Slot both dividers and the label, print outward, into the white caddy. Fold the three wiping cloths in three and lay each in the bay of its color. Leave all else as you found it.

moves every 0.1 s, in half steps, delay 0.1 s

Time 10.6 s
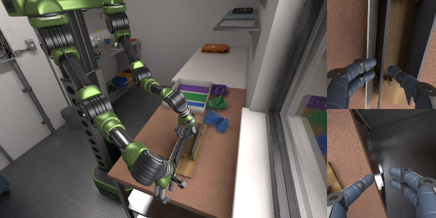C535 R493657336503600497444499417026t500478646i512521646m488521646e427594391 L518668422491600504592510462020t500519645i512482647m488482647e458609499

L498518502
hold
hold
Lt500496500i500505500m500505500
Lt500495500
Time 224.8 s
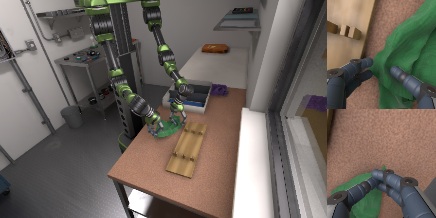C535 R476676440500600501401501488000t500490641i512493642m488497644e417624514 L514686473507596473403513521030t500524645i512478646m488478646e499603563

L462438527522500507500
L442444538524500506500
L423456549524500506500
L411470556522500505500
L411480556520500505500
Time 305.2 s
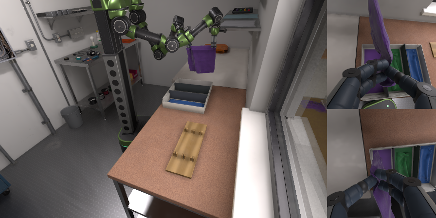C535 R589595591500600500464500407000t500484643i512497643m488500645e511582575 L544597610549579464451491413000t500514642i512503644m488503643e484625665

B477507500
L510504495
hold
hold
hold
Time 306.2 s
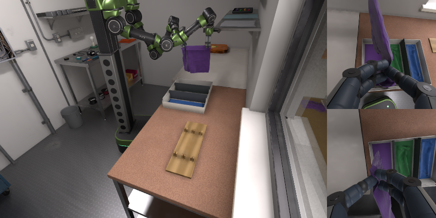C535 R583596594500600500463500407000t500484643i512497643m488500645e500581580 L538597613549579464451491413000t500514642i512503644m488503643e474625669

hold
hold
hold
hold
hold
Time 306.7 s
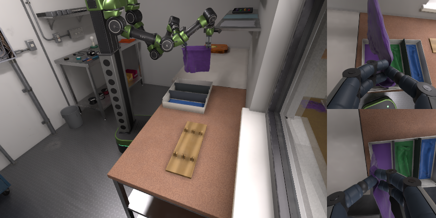C535 R583596594500600500463500407000t500484643i512497643m488500645e501581580 L538597612549580464451491413000t500514642i512503644m488503643e474625669

hold
L500500500
hold
hold
hold
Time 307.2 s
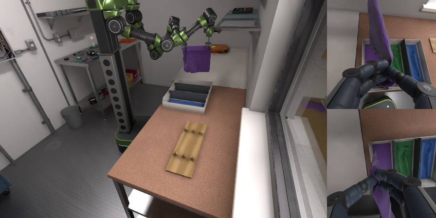C535 R583596594500600500463500407000t500484643i512497643m488500645e501581580 L539598612549580465451491413000t500514642i512503644m488503643e474625669

hold
hold
hold
hold
hold
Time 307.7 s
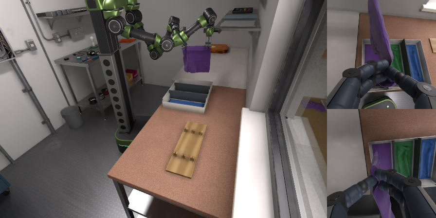C535 R583596594500600500463500407000t500484643i512497643m488500645e501581580 L539598612549580464451491413000t500514642i512503644m488503643e474625669

hold
hold
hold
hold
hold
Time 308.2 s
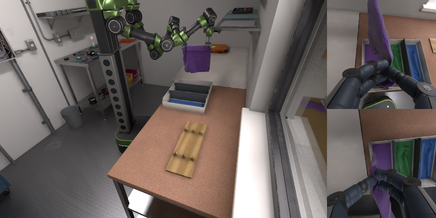C535 R583596594500600500463500407000t500484643i512497643m488500645e501581580 L539598612549580464451491413000t500514642i512503644m488503643e474625669

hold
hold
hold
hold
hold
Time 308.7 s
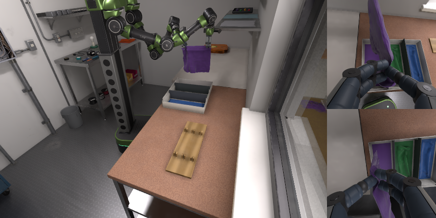C535 R583596594500600500463500407000t500484643i512497643m488500645e501581580 L539598612549580464451491413000t500514642i512503644m488503643e474625669

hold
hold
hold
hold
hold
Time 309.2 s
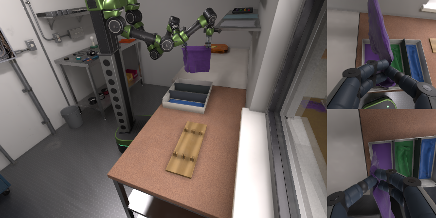C535 R583596594500600500463500407000t500484643i512497643m488500645e501581580 L539598612549580464451491413000t500514642i512503644m488503643e474625669

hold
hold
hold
R496512502 L496508506502500502500
R494526504 L497522510502498504500
R495548508 L495540518504498506500
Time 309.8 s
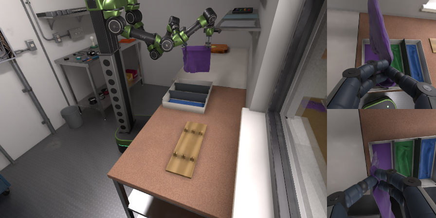C535 R583596594500600500463500407000t500484643i512497643m488500645e500581580 L539598612549580465451491413000t500514642i512503644m488503643e474625669

R493564512 L496554524506496508500
R493574514 L494562528507496510500
R491578515 L496566530509496511500
R495576514 L496566530509496509500
R497572516 L500564530509498509500
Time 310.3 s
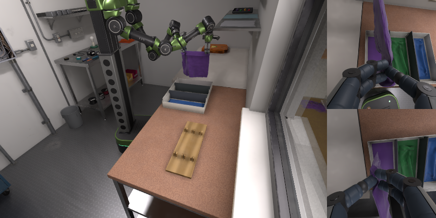C535 R582610596499600500463500407000t500484643i512497643m488500645e497589581 L538609617545584469454492412000t500514642i512503644m488503643e469628673

R501566522 L502560530506498508500
R504558526 L506554528506498506500
R506548524 L506546526506498504500
R505534518500500498500 L503534520
R503520510 L501518512504500502500
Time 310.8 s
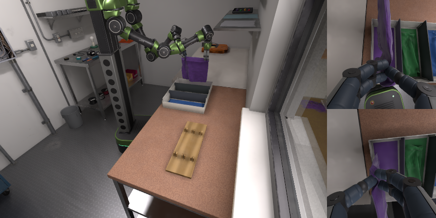C535 R583624601499600500463500407000t500484643i512497643m488500645e494594583 L539622624540588475456494410000t500514642i512503644m488503643e464631677

hold
L498500500
R498498500
hold
hold
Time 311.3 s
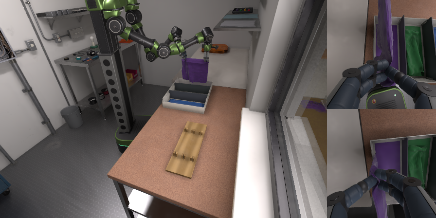C535 R584627602500600500463500407000t500484643i512497643m488500645e493595584 L540625625540589477456496410000t500514642i512503644m488503643e463632678

hold
hold
hold
hold
hold
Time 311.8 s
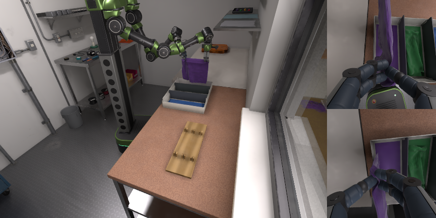C535 R584627602500600500463500407000t500484643i512497643m488500645e493595584 L540625625540589477456496410000t500514642i512503644m488503643e463632678

hold
hold
hold
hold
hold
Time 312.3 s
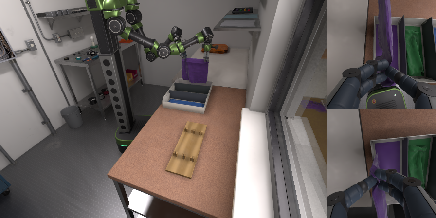C535 R584627602500600500463500407000t500484643i512497643m488500645e493595584 L540625625540589477456496410000t500514642i512503644m488503643e463632678

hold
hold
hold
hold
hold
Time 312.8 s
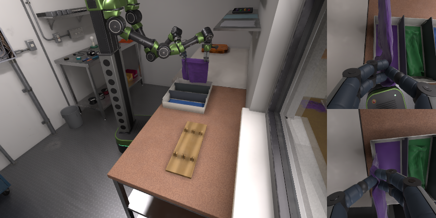C535 R584627602500600500463500407000t500484643i512497643m488500645e493595584 L540625625540589477456496410000t500514642i512503644m488503643e463632678

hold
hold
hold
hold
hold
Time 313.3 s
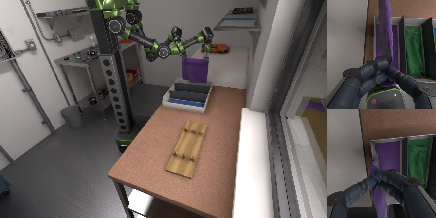C535 R584627602500600500463500407000t500484643i512497643m488500645e493595584 L540625625540589477456496410000t500514642i512503644m488503643e463632678

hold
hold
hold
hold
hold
R500506502 L498506500500502504500
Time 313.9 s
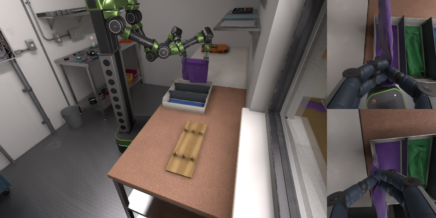C535 R584627602500600500463500407000t500484643i512497643m488500645e493595584 L540625625540589477456496410000t500514642i512503644m488503643e463632678

R502516502 L500516500502502506500
R504530502 L502530498507502512500
R504538498 L504538494509500513500
R497542488 L497540482509500515500
R490538477 L490538471507500516500
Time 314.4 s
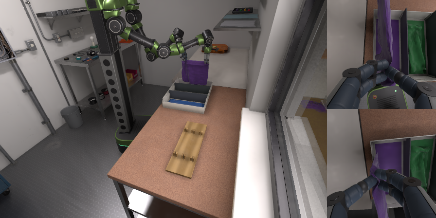C535 R585632602500600500463500407000t500484643i512497643m488500645e493595584 L540630624533592480456496410000t500514642i512503644m488503643e465631677

R486534467 L483534461507502516500
R483528461 L481530457507502516500
R481524457 L481524453507502518500
R481518455 L481518451509500519500
R479516455 L479516451511500521500
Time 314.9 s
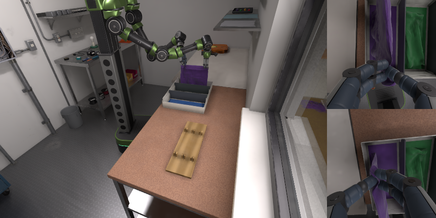C535 R582639595500600500463500407000t500484643i512497643m488500645e490600581 L537637616522596485456496410000t500514642i512503644m488503643e466630674

R479516455 L479516451511500519500
R481520457 L479520453511500519500
R483524461 L481524455511500517500
R486532469 L484534467511500515500
R491538479 L488540477511502515500
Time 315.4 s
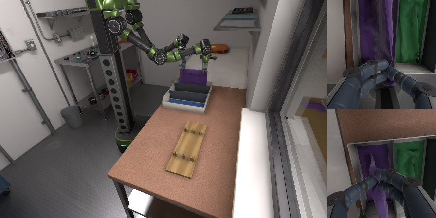C535 R578644585500600500463500407000t500484643i512497643m488500645e487604577 L534642606508599493457497410000t500514642i512503644m488503643e470626667

R493538490 L491540489511502513500
R498530496 L496532494509500509500
R498518498 L496520498504500506500
hold
hold
